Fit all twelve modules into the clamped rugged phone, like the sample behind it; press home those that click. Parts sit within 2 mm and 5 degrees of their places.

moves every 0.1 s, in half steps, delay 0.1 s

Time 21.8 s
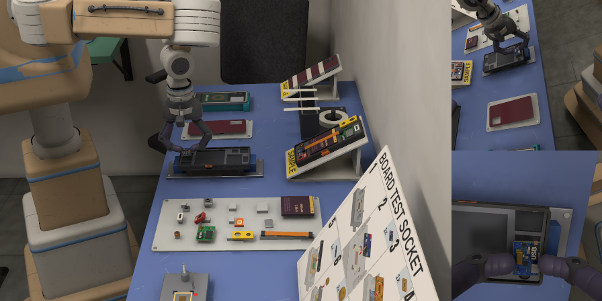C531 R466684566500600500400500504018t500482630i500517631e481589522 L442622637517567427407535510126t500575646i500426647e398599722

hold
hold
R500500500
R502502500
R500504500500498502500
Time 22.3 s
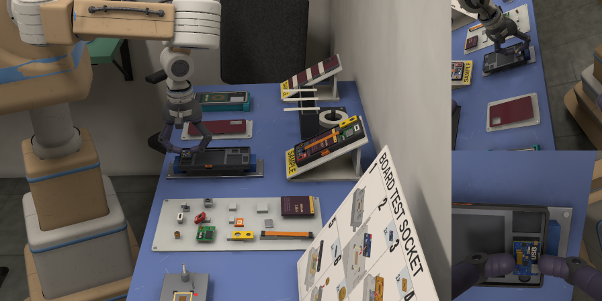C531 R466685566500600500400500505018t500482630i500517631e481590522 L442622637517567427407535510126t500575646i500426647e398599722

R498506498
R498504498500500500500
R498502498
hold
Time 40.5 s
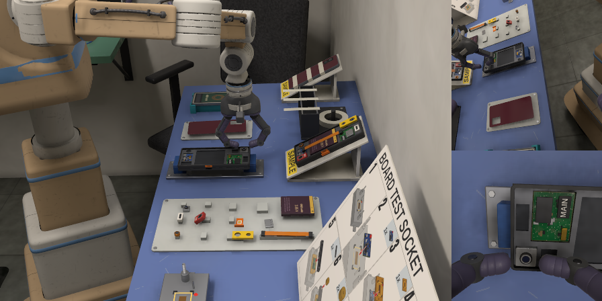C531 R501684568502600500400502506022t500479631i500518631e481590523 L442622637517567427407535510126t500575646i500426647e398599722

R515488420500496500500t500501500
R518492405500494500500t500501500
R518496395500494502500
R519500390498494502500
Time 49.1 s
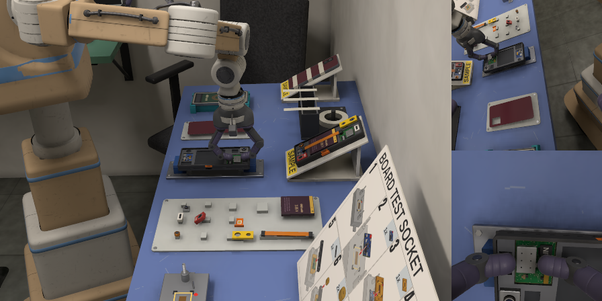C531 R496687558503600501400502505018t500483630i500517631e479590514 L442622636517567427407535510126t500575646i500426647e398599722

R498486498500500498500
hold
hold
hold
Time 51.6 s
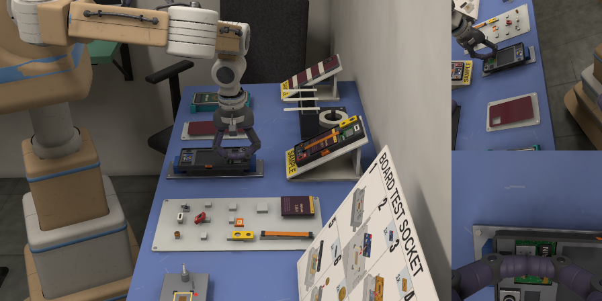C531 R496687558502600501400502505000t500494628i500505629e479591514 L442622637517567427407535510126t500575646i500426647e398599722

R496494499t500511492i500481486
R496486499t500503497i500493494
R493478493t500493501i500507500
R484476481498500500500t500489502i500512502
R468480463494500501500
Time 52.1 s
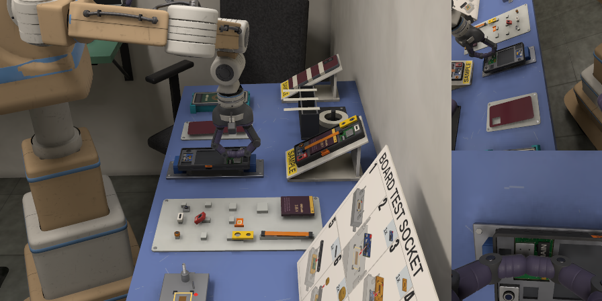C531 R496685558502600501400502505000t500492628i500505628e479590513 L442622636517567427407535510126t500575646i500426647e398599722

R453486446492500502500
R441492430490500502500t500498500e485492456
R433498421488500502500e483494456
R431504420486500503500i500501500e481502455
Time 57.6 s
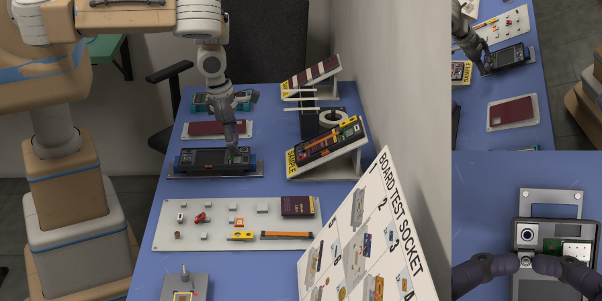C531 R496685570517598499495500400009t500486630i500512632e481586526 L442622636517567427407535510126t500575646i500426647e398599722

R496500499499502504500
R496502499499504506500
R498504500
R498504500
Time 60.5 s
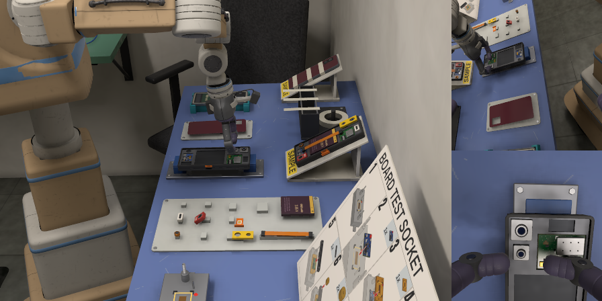C531 R494684568515599498493499400027t500478630i500521630e481585524 L442622637517567427407535510126t500575646i500426647e398599722

R459488427501500496500
R452492414501498496500
R446496403499498494500
R445500399499500494500
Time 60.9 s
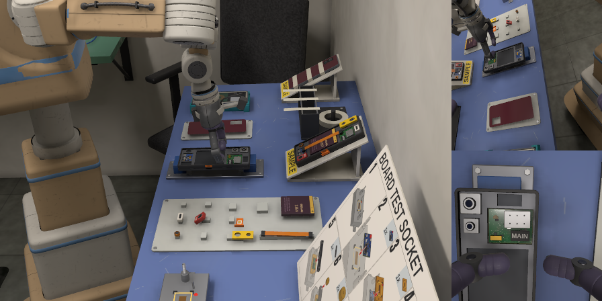C531 R487682553518598499494500400027t500478630i500521630e478584510 L442622636517567427407535510126t500575646i500426647e398599722

R445502399499500494500
R446506401499500494500e434526393
R449510410499500496500
R453514418499500496500
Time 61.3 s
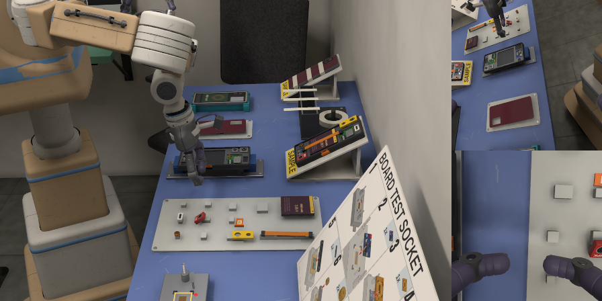C531 R476683532523597499494500400027t500478630i500521630e467587487 L442622636517567427407535510126t500575646i500426647e398599722

R459516429499500496500
R466520442499500496500
R477522458
R484522473500498498500
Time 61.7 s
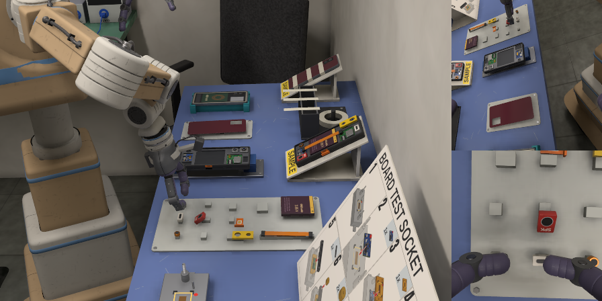C531 R467687517525597499494500400027t500478630i500521630e449590470 L442622636517567427407535510126t500575646i500426647e398599722

R491516485
R495506495500500498500
hold
hold
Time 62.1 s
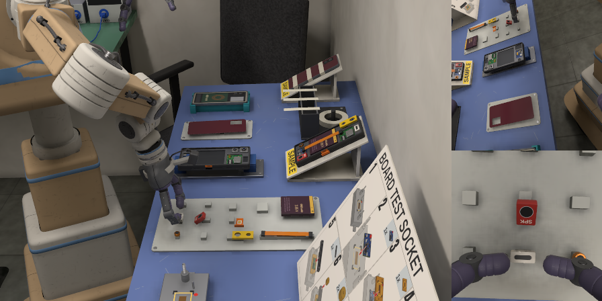C531 R466691513526597498495500400027t500478630i500521630e443591467 L442622636517567427407535510126t500575646i500426647e398599722

hold
hold
R498496502
R497496505
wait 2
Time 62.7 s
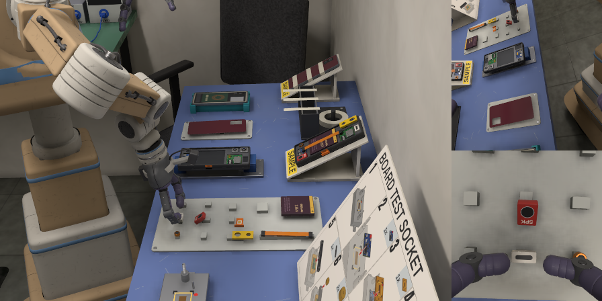C531 R465690513526596498495500400027t500478630i500521630e444591467 L442622636517567428407535510126t500575646i500426647e398599722

hold
R498506500500500502500
R498512500
R496512501
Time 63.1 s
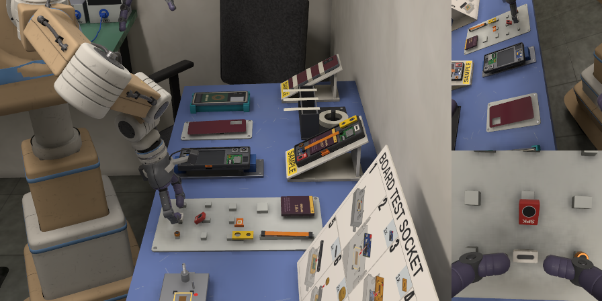C531 R465691513526597499495500400027t500478630i500521630e444591468 L442622636517567428407535510126t500575646i500426647e398599722

R496510501
hold
R498500500
hold
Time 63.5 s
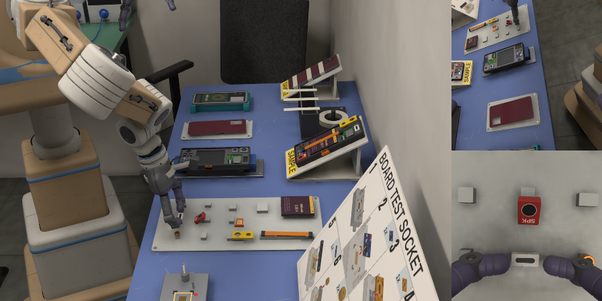C531 R465694513525597499495500400027t500478630i500521630e445592468 L442622636517567428407535510126t500575646i500426647e398599722

hold
Rt500504500i500495500
hold
Ri500495500
Rt500503500i500495500
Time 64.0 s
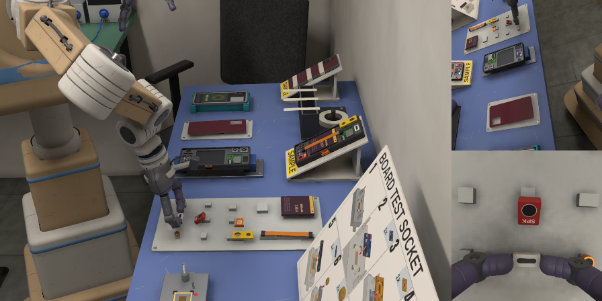C531 R465694513525597499495500400020t500481630i500518631e445592468 L442622636517567428407535510126t500575646i500426647e398599722

Rt500499499i500498499
Rt500501498i500496497
R498498500
R498490500t500503499i500495499
R498480502t500504499i500495499
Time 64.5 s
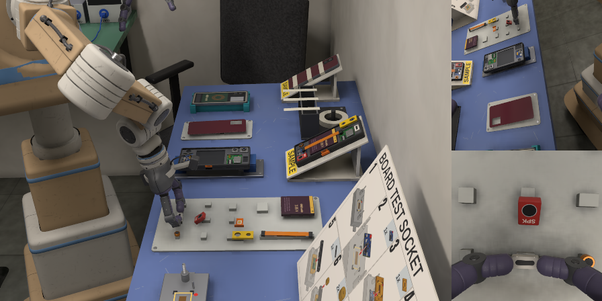C531 R465694513525597499495500400018t500481629i500516629e445592468 L442622636517567427407535510126t500575646i500426647e398599722

R504470511t500505498i500494498
R513464522t500503499i500496498
R526464538500500500500e547502531
R539470553
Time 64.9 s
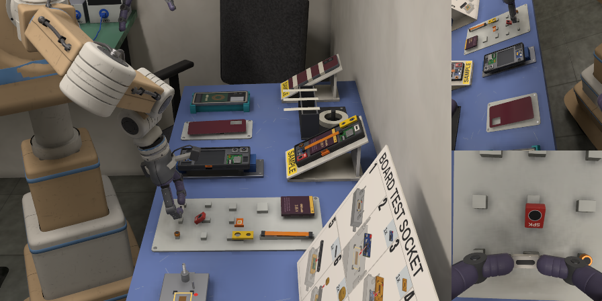C531 R467689515525597499495500400018t500481630i500516631e447591469 L442622636517567428407535510126t500575646i500426647e398599722

R548476566
R558480574
R561484582
R562488584
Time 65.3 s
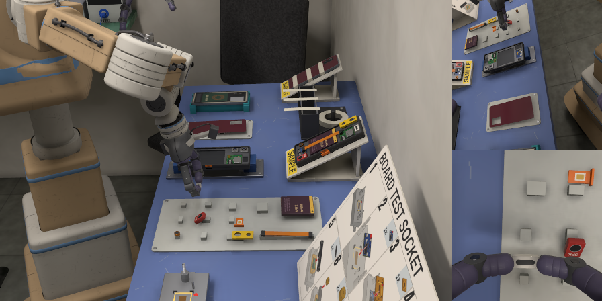C531 R477684528525597499495501400018t500481630i500516631e462591482 L442622636517567428407535510126t500575646i500426647e398599722

R562490586
R559496580500500498500
R555498573
R547502564e528496568
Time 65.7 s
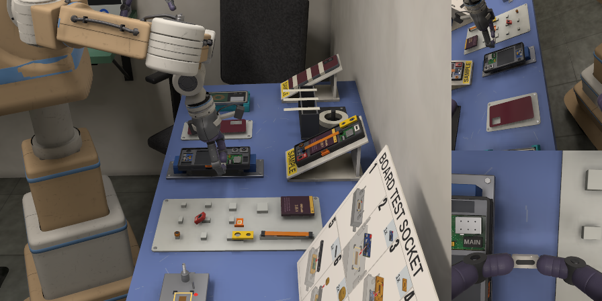C531 R491682546525597498494500400018t500481630i500516631e474591500 L442622636517567428407535510126t500575646i500426647e398599722

R537504552i500495498e519500555
R531506541i500496498
R520508527
R511508516
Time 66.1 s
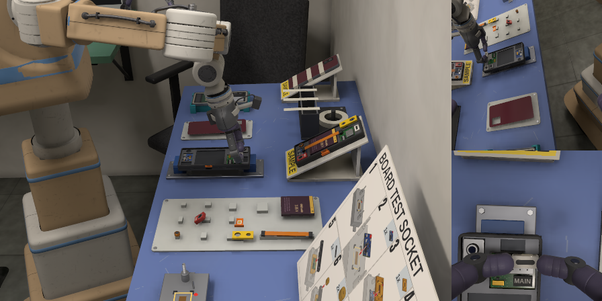C531 R500684557525597498494500400018t500481630i500516631e479591512 L442622636517567427407535510126t500575646i500426647e398599722

R503504505
hold
hold
hold
hold
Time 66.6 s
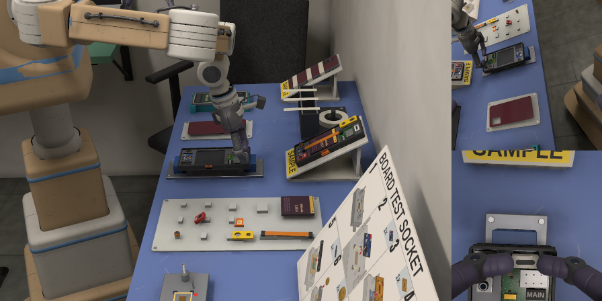C531 R502685560526597499495500400018t500481630i500516631e479592514 L442622636517567427407535510126t500575646i500426647e398599722

R498498498
hold
hold
R498496498
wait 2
R498500500500500502500
R500502500501502504500
R500504500
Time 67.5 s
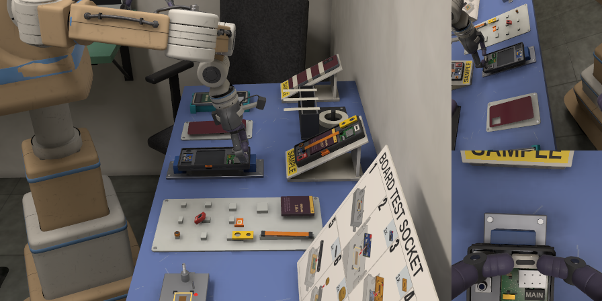C531 R502686559525597499495500400018t500481630i500516631e479592514 L442622636517567427407535510126t500575646i500426647e398599722

R498504498500500502500
R498502498
R498500498
hold
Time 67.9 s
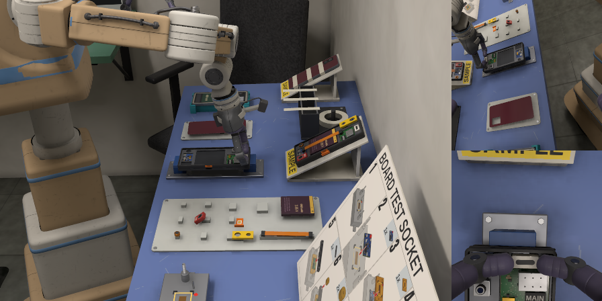C531 R502687559523597499494500400018t500481630i500516630e479593514 L442622636517567427407535510126t500575646i500426647e398599722

hold
Rt500502500i500497499
Rt500501500i500499500
Rt500499500i500501500
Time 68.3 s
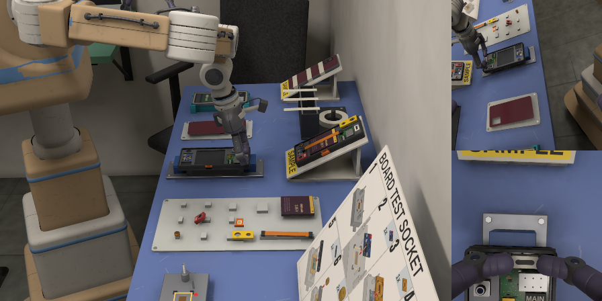C531 R502687559523597499494500400018t500481630i500516630e479593514 L442622636517567427407535510126t500575646i500426647e398599722

Rt500497499i500503500
hold
Rt500499500i500503500
R498496500i500502500
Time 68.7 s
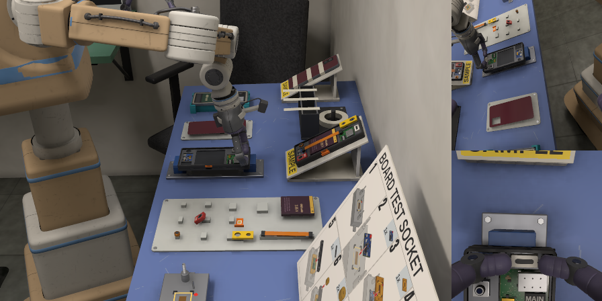C531 R502687559523597499494500400022t500479630i500518630e479593514 L442622636517567427407535510126t500575646i500426647e398599722

R498490500i500502500
R498482498
R489478488502508500500
R480480473504520501500
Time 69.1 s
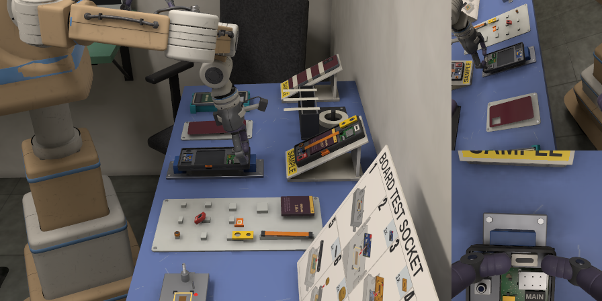C531 R502686559524597499494500400024t500479630i500520630e479592513 L442622636517567427407535510126t500575646i500426647e398599722

R468484451507536503500
R456488431509552504500
R446492415511564504500
R438494402511574506500
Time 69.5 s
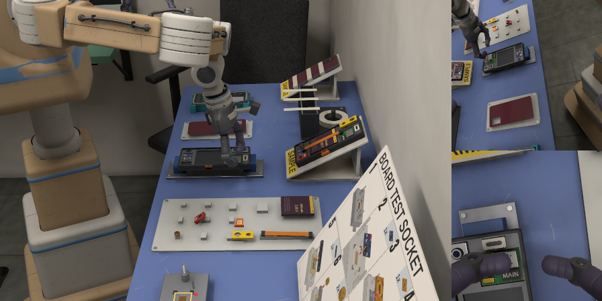C531 R496682550522598498470505405024t500479630i500520630e476591504 L442622636517567427407535510126t500575646i500426647e398599722

R432498395511580506500
R432502393509582506500
R432506395509582504500
R435510401509578504500
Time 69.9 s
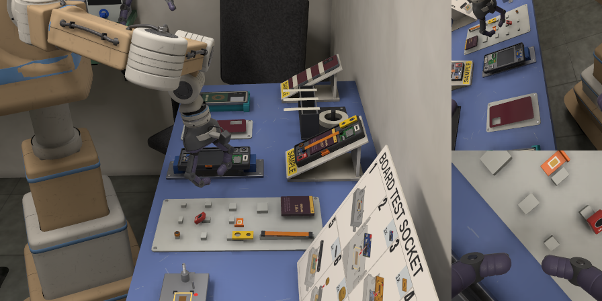C531 R482682528517598496423510437024t500479630i500520630e464591484 L442622636517567427407535510126t500575646i500426647e398599722

R439514406507572503500
R445518417505564503500
R457522435502552502500
R465524448502542502500
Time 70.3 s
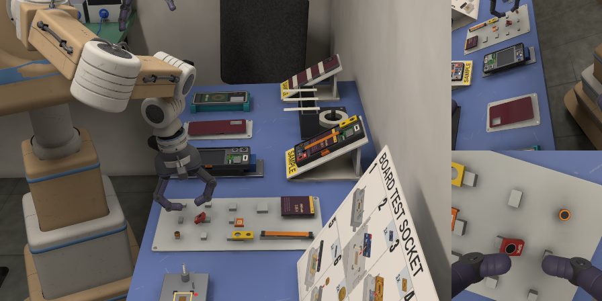C531 R470686508512599494402511485024t500479630i500520630e447590469 L442622636517567427407535510126t500575646i500426647e398599722

R476526464500526500500
R486526478500516500500
R492514491
hold
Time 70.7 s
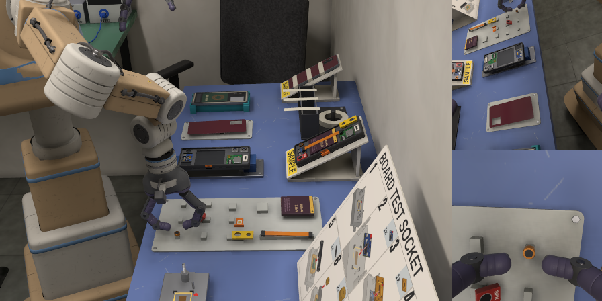C531 R464692500509599492401510508024t500479630i500520630e440590465 L442622636517567427407535510126t500575646i500426647e398599722

hold
hold
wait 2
R499498504
hold
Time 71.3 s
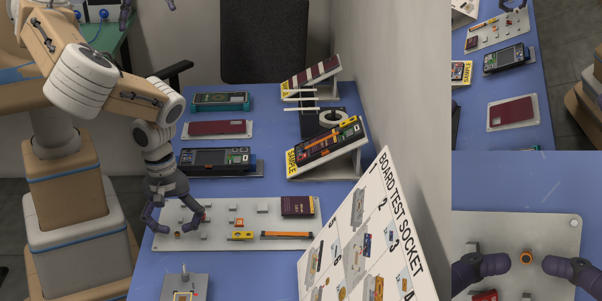C531 R464693500509599492401510508024t500479630i500520630e440590465 L442622636517567428407535510126t500575646i500426647e398599722

hold
hold
R498494502502500508500t500506500i500495500
R499494504503498516500
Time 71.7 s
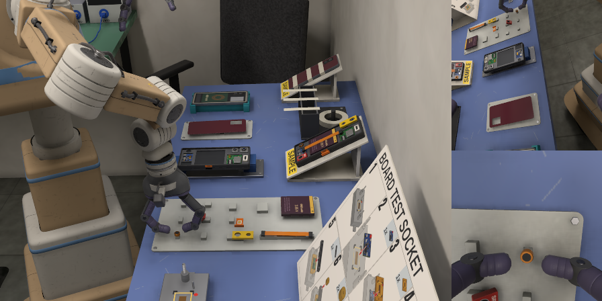C531 R464693500509599492401509508024t500479630i500520630e441590466 L442622636517567428407535510126t500575646i500426647e398599722

R501496504501498516500i500495500
R501498504501498514500t500500499i500498499
R500496502500498510500t500501500i500499500
R498496502t500500499i500497499
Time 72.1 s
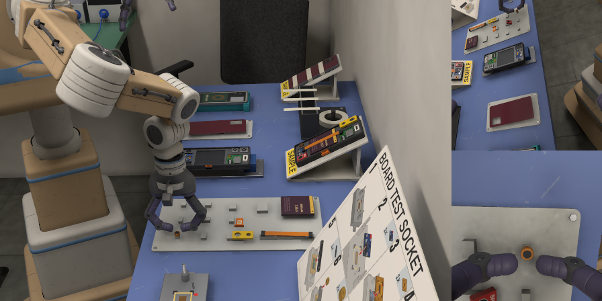C531 R465693501498600494400498507014t500484630i500515630e444591467 L442622636517567428407535510126t500575646i500426647e398599722

Rt500499500i500500501
Rt500501499i500497499
R496498501502500500500t500500501i500501501
R494504499508502500500t500501501
R493510497512502500500
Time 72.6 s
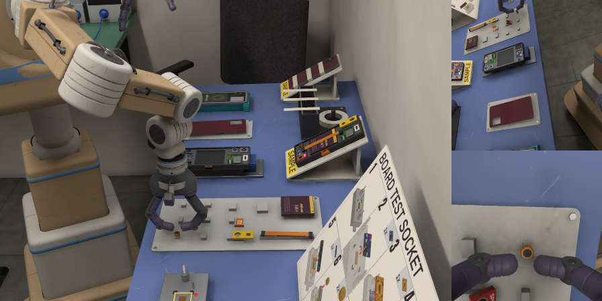C531 R465692501497600494400497506012t500485629i500513630e445591468 L442622636517567428407535510126t500575646i500426647e398599722

R495512497510502498500
R498508498
R498504502
hold
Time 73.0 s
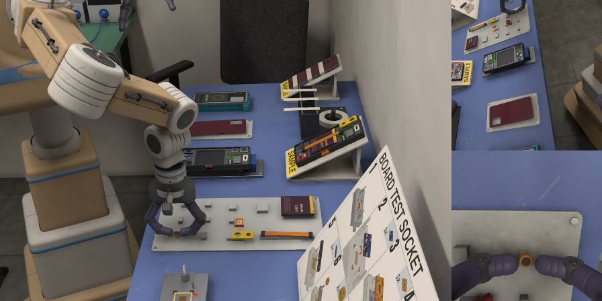C531 R464695500497600500400497508013t500485630i500514631e442590466 L442622636517567428407535510126t500575646i500426647e398599722

hold
hold
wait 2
Rt500505500i500495500
hold
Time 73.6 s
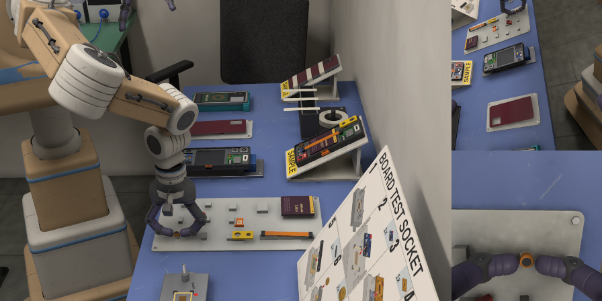C531 R464696501497600500400497507013t500485630i500514631e442591466 L442622636517567428407535510126t500575646i500426647e398599722

Rt500505500i500495500
Rt500500499i500498499
Rt500502497i500495496
Rt500504496i500492494
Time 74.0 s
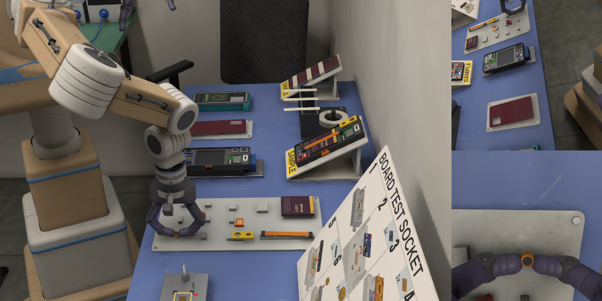C531 R464695501497600500400497508007t500488631i500512632e442591466 L442622636517567428407535510126t500575646i500426647e398599722

R498496498
R498492498t500505498i500493497
R500488498
R500480498
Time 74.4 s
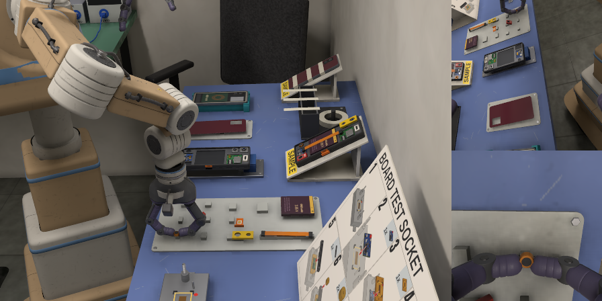C531 R464695500497600500400497507006t500488629i500511629e441590466 L442622636517567428407535510126t500575646i500426647e398599722

R499472506500504500500
R498466519500508500500
R499466537500520500500
R502466559498534500500
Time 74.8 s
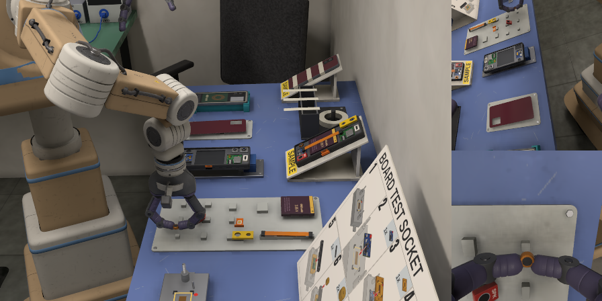C531 R464690501497600501401497510005t500489630i500511630e440589465 L442622636517567428407535510126t500575646i500426647e398599722

R501472577498546500500e562504535
R501476596498558498500
R503480606498566498500
R500484612498570500500
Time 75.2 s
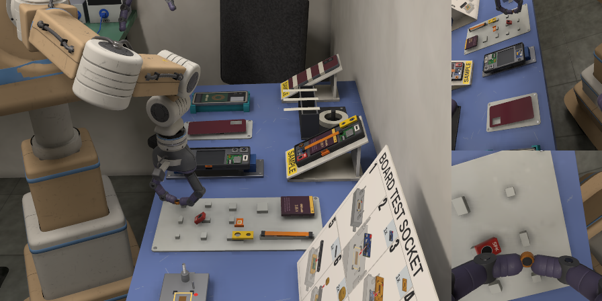C531 R465685517498600500409498541005t500489630i500511630e452590472 L442622636517567428407535510126t500575646i500426647e398599722

R499488616500572500500e593502610
R499492620500574500500e588492623
R501494616500574500500e574480626
R501496608500568500500e554486620
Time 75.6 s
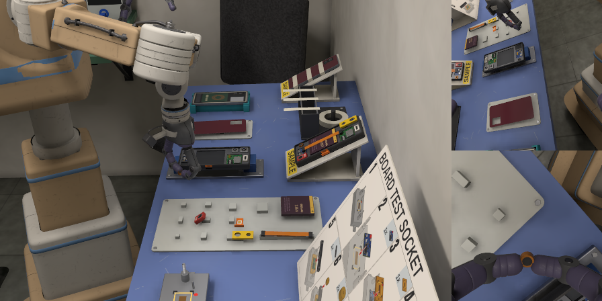C531 R466683541499600500441499580005t500489630i500511630e471591494 L442622636517567428407535510126t500575646i500426647e398599722

R501500600500562498500
R499502588500556498500
R499504576502548498500e514500583
R499506557502538500500e508492562
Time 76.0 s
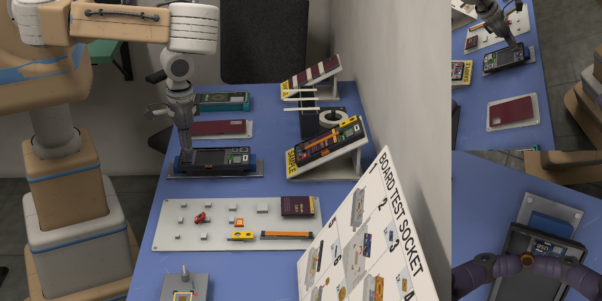C531 R467683563500600499483501598005t500489630i500511630e480590518 L442622636517567428407535510126t500575646i500426647e399599722

R500508543502528500500
R499508527500516500500
R498506513500508500500
hold
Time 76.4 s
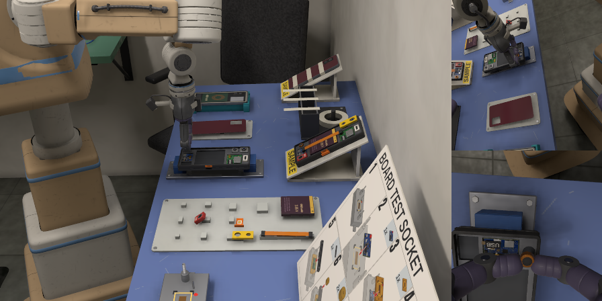C531 R467685573500600499504501600005t500489630i500511630e481590529 L442622637517567427407535510126t500575646i500426647e398599722

hold
hold
hold
hold
